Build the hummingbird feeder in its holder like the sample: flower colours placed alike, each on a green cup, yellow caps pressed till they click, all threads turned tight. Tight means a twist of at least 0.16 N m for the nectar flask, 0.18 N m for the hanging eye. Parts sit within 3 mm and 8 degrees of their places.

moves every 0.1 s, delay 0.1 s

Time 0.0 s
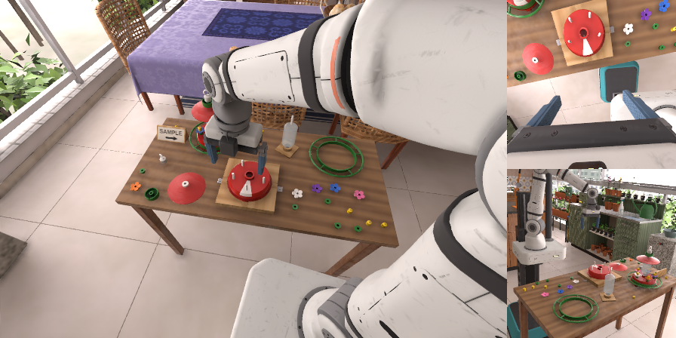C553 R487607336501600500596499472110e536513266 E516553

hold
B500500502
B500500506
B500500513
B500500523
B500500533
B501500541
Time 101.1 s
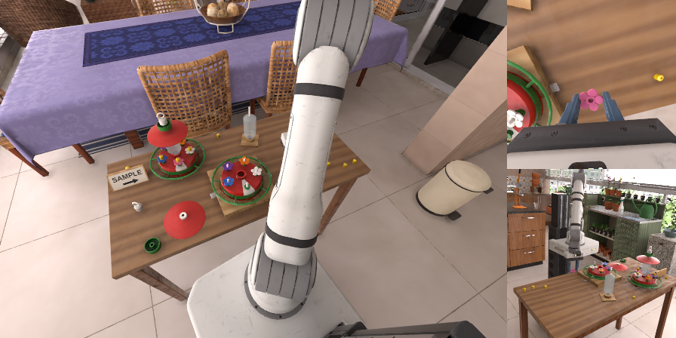C552 R531663391501600500597499523039e520528335 E469552

R458485471500494500500
R457486470500494500500
R457488470499494501500
R457493470499494501500
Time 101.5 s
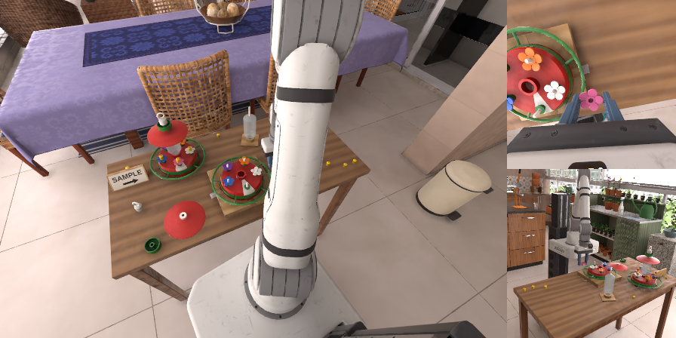C552 R513657378501600500595499531039e511521323 E469552

R457497471499494501500
R461500474500495501500
R468501478500496501500
R478502485499497501500
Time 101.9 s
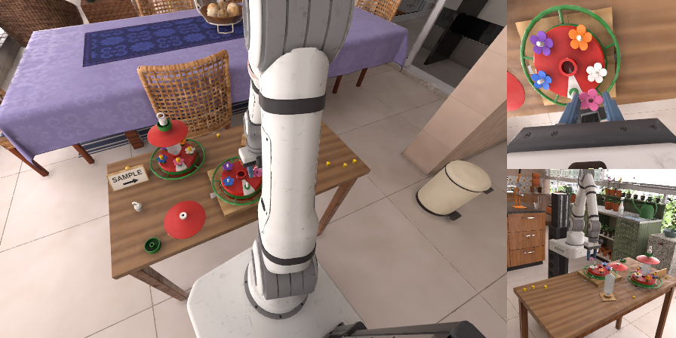C552 R498655368501600500592499538039e506519317 E469552

R486503492499498500500
R494503497500499500500
R498501499
hold
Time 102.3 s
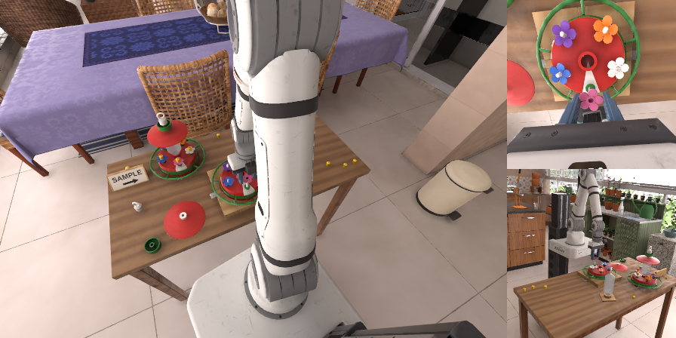C552 R491657363501600500591500541039e503518316 E469552

hold
hold
hold
R500506500
R500511500
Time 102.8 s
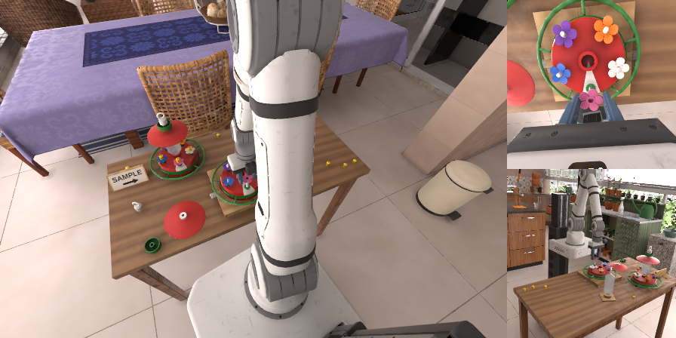C552 R491657363500600500591500541039e503518316 E469552

R500511500
R500509500
R500511500
R500514500
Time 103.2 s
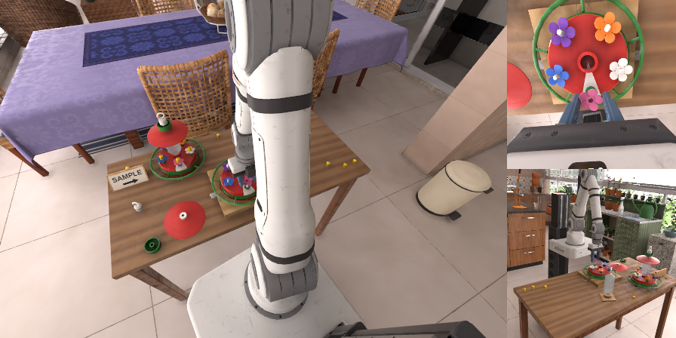C552 R491661363500600500591500541039e502520320 E469552

R500513500
R500510500
R500505500
hold
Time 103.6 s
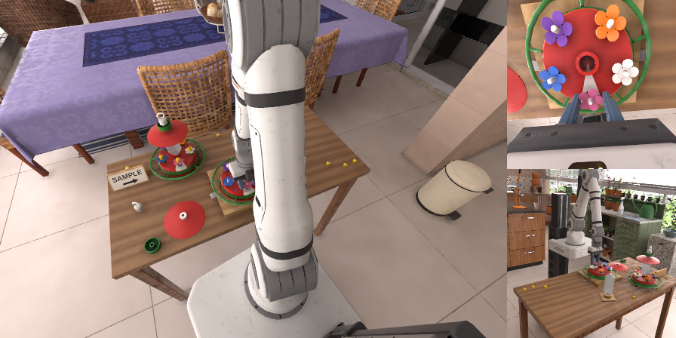C552 R491666363500600500591500541039e501522325 E469552

hold
R500500500500500500512
R500499500
R500498500
R500496500
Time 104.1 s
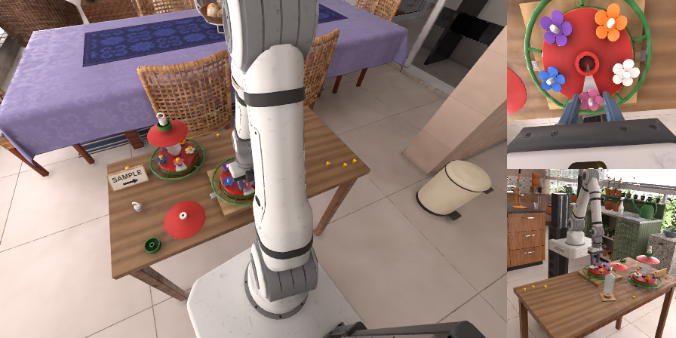C552 R491666363500600500591500541044e500523325 E469552

R500490500
R500484501
R498480505
R495480511500501500477
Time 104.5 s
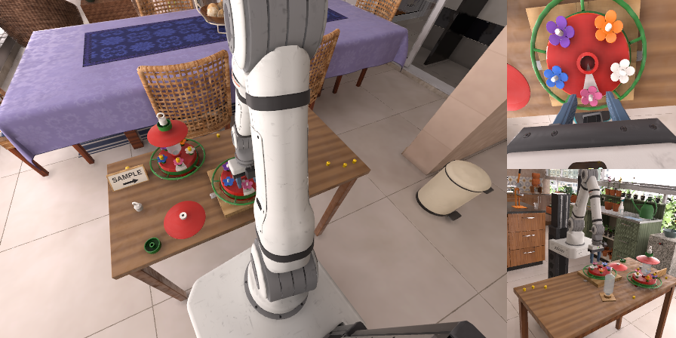C552 R491661364500600500591500541051e501521322 E469552

R489486525
R484493537500502500500
R480499547499502500500
R479500550500503500500
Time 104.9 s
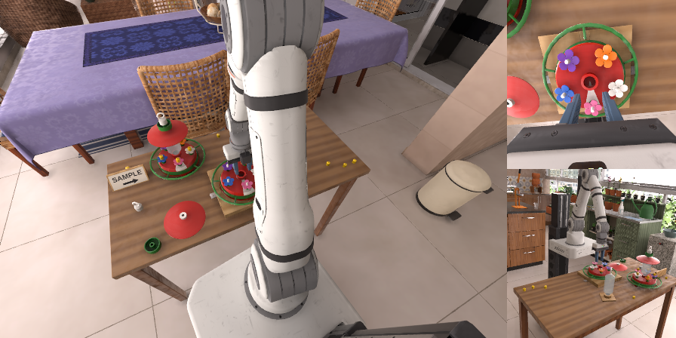C552 R486656375500600500592500539033e501521322 E469552

R479501551500503500500
R479503551500503501500
R479509551500502501500
R479514550501502500500
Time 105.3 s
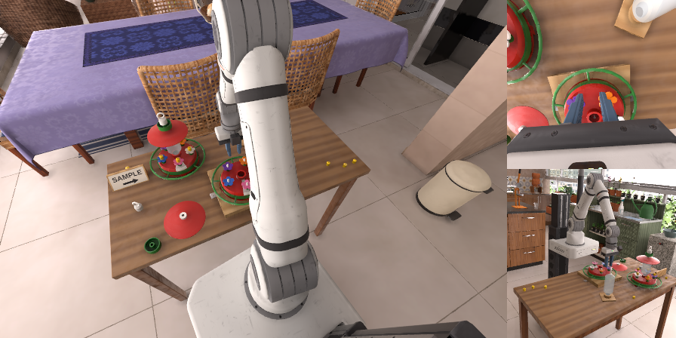C552 R477658397500600499594500535028e496529335 E469552

R479516549501503500500
R479517549
R480517549501502500500
R480517549501503500500
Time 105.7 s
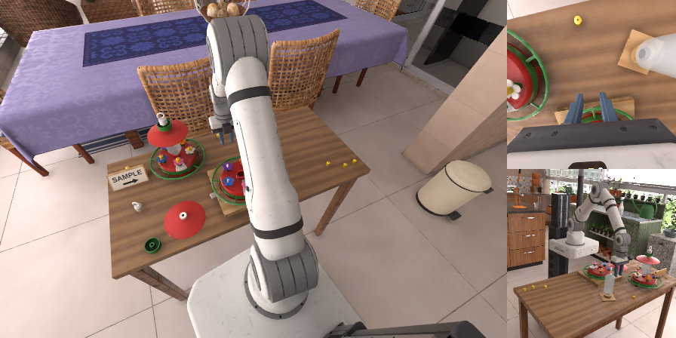C552 R468665418500600499595500532028e490542350 E469552

R480517549501503501500
R480516548500502501500
R482515543500502500500
R484512536501502500500
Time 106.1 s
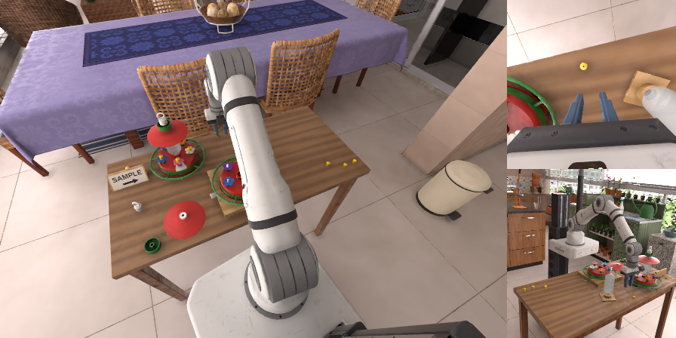C552 R459672439500600499596500529028e484559363 E469552

R489508525
R494505515
R497502507
hold
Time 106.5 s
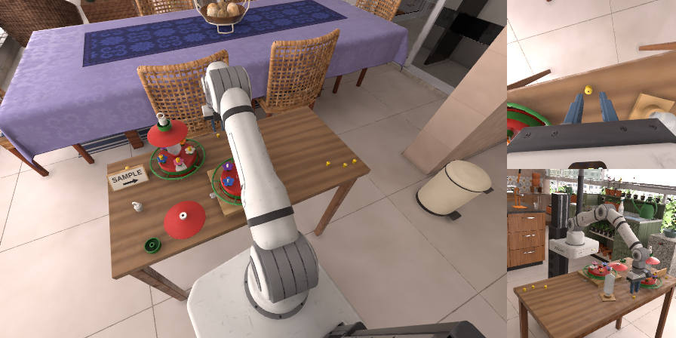C552 R455675448500600499596500527028e482572370 E469552

hold
R501500500
R500501500500501500500
R499505499
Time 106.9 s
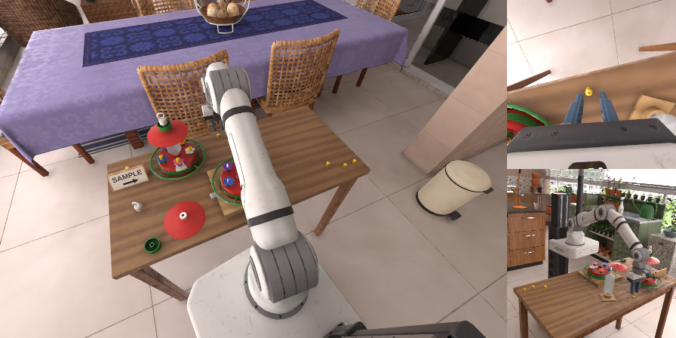C552 R455675448500600500596500527028e482573370 E469552

R497508498
R498511498
R498512498
R499513499
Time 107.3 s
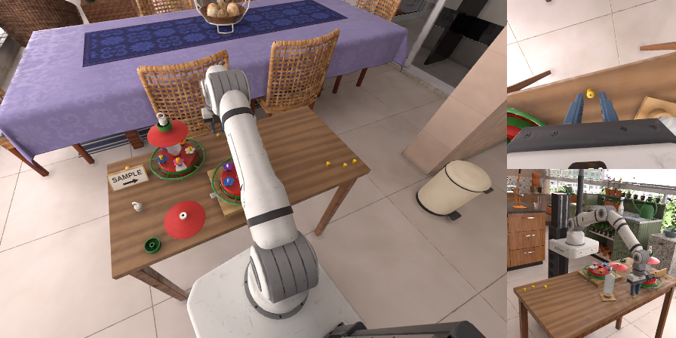C552 R454679448500600500596500526028e481575370 E469552

R500513499
R500511500
R500508500500500500472
R500504500
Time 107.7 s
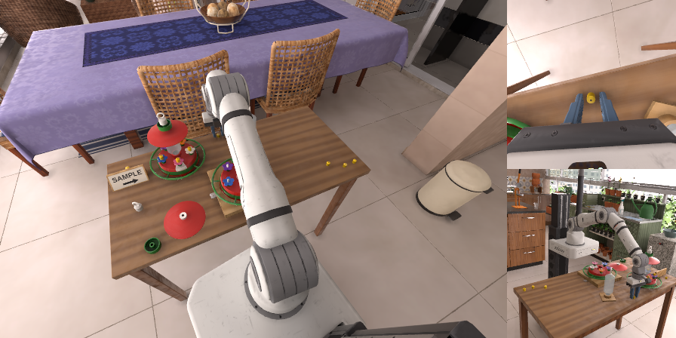C552 R454684447500600500596500526028e480578371 E469552

hold
hold
hold
hold
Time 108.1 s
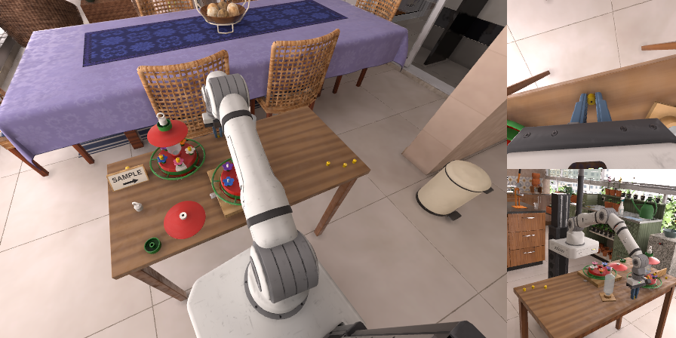C552 R454685447500600500596500526014e480578372 E469552

R501498500
R502493498
R504486493
R510481481
R518478470
